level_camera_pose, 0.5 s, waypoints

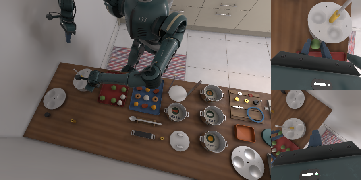R -469 588 594, -40 86 -31, -61 1 80, 0. L -344 742 337, -47 87 17, 34 0 94, 34. Base. Camera 833, -5 93 37, 100 6 0
R383647399460586469439501580000 L414685334453587517534500594034 B500500500

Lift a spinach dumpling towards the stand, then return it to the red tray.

L416689333453587517534500594030
